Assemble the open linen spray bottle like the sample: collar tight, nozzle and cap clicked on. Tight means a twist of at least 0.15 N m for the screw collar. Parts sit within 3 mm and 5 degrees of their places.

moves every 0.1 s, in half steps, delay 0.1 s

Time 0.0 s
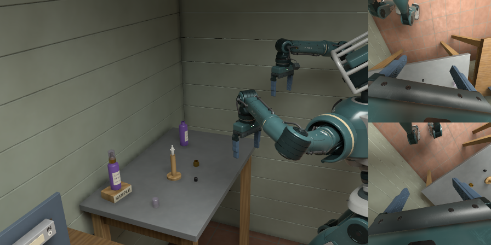C522 R605632660500600499424499436110e678591675 L550660568500600501424500435110e573618497

hold
R500496500 L500496500
R500484500e500484500 L500484500e500484500
R500468500e500466500 L500468500e500466500
R500454500e500454500 L500452500e500454500
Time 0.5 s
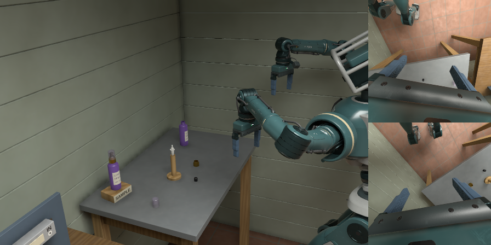C522 R605630660500600499424499435110e678590675 L550657568500600501424500435110e573617497

R500444500e499452498 L500444500e499454502
R500446500e499454498 L500446500e498454501
R500452500e499456498 L500454500e500456500
R500460500e500458500 L500460500e500458500
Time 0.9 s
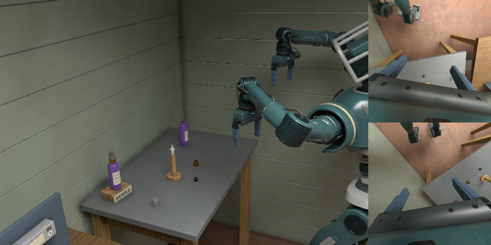C522 R605618660500600499424499435110e678577675 L550645568500600501424500435110e573605497

R500460500e500458500 L500460500e500458500
R500460500e500458500 L500458500e500458500
R500460500e501458502 L500460500e500458500
R500468500e501460504 L500470500e501458498
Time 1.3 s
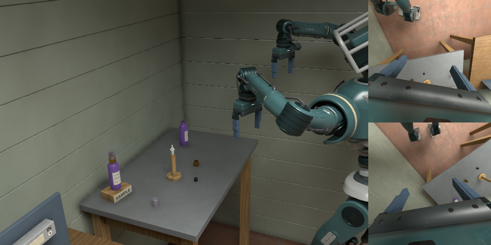C522 R605609660500600499424499436110e678569675 L550636568500600501424500435110e573596497

R500484500e501474504 L500484500e501472498
L500496500
hold
hold
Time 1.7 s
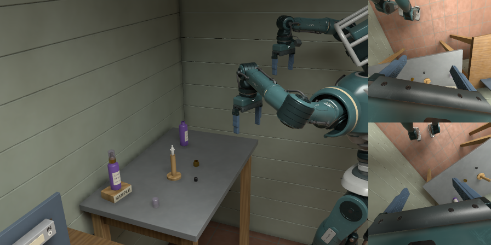C522 R606607660500600499424499436110e678565675 L550635568500600501424500435110e573592497

hold
hold
B504500500
B513501500
B525501501
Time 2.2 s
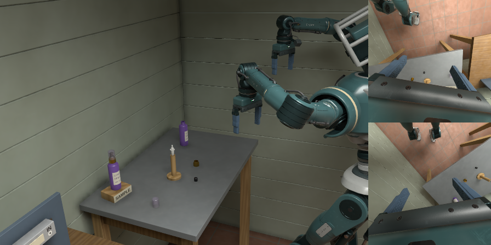C522 R605607660500600499424499436110e678565676 L550634569500600501424500435110e572593497

B536502501
B546502501
B554502501
R499500502 B561502502
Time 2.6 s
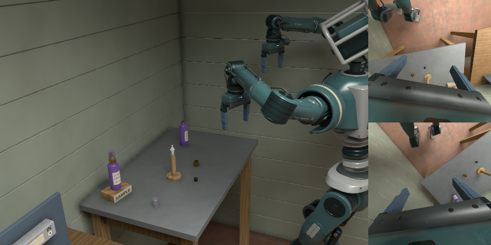C522 R592607674500600499424499435110e664565690 L537634582500600501424500435110e559593511

B565503502
B568504502
B569503502
B568503502
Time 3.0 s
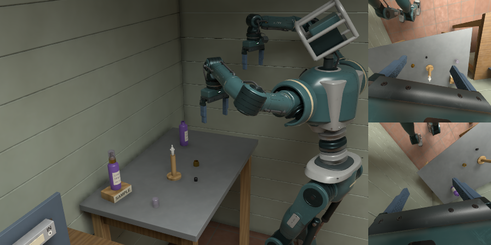C522 R572607695500600499424499435110e644565711 L517635602500600501424500435110e540593531

B564503501
B559503501
B552502501
B544502501
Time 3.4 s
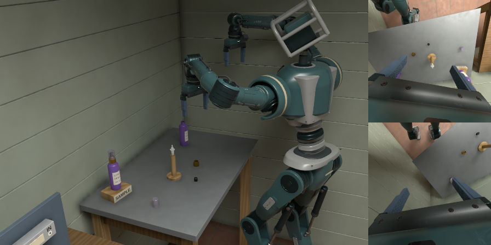C522 R555607711500600499424499435110e630565725 L501635619500600501425500434110e527593546

B534502501
B523501501
B512500501
hold
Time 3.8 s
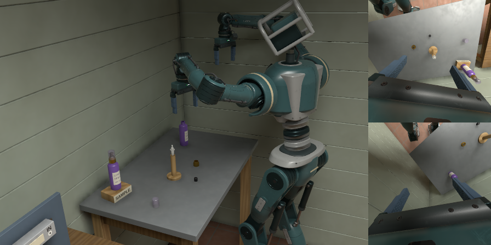C522 R546607721500600499425499434110e619565737 L492635628500600501425500434110e516593557

hold
hold
hold
hold
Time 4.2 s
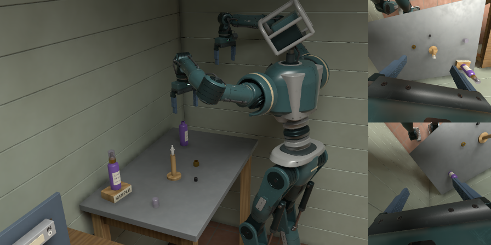C522 R546607720500600499425499434110e619565737 L493635628500600501425500434110e516593557

hold
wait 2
L498502499
L495506497502498499500
L493510496e498514494
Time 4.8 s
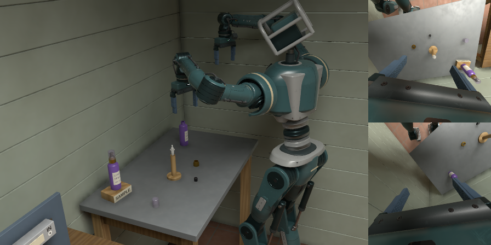C522 R546607721500600499425499434110e619565737 L492635628500600501425500434110e516593557

L488516493502496499500e495524495
L483522492504494499500e496530493
L481528493503494497500e496530493
L481532493503496497500e494534493
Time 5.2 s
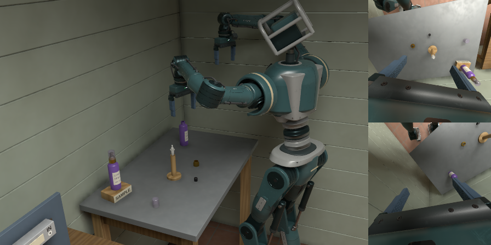C522 R546607721500600499425499434110e619565737 L489639626501600503427503431110e516598555

L480538495503496497500e491540496
L479540498e489540499
L480542502502498499500e488540501
L481544505e485538506
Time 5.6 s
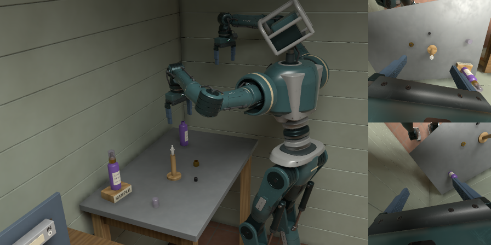C522 R546607721500600499425499434110e619565737 L485647625502600505429505430110e514607555

L482544509500502500500e484534509
L482542511e481530514
L485538513496504501500e479530514
L485532515496504501500e478524517
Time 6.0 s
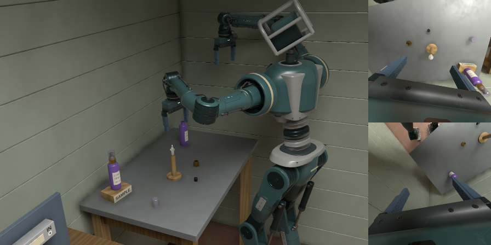C522 R546607721500600499425499434110e619565737 L482655627503600505429506430110e511612556

L487530514496504501500e482516516
L489526512497504503500e485510513
L491520511495506504500e487508512
L492514509e488506510
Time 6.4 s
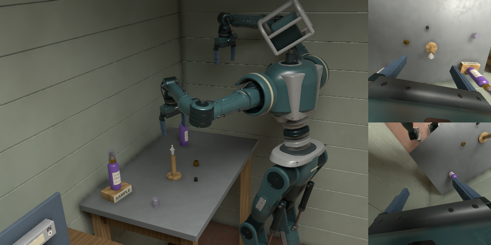C522 R546607721500600499425499434110e619565737 L479661630502600502426503432110e507616560

L493510506497502503500e491506507
L495506504499502502500e496504501
Le498500501
hold
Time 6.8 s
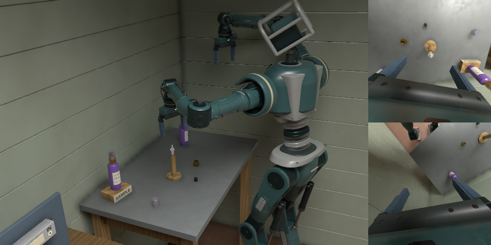C522 R546607721500600499425499434110e619566737 L477664631500600500425500434110e505617562

hold
hold
R500516477495514495470 L500500500500500500460
R498534451487530489500 L498502501500500500460
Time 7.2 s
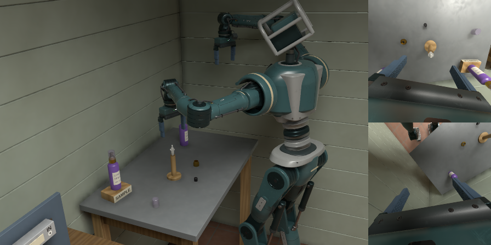C522 R546608719501600498422499437107e618566737 L477664631500600500425500434108e505617562

R493554423477548486500 L496504499500500500460
R490566405468558484500 L494508500500500500460
R487574398465564487500e479520506 L496508501500500500460
R484576399464566490500e486520510 L496510501500500500460
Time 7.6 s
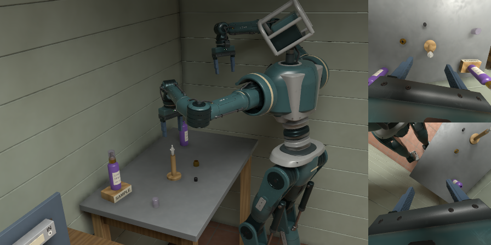C522 R544621701506597476404499472080e613569737 L477665631500600500425500434072e505617562

R479582404461566494500e491526519 L496510501500500500460
R473586412461566501500e494530524 L496512501
R467592426462566505500e497534526 L496514501
R460598439461568509500e494536524 L498516501500502500500
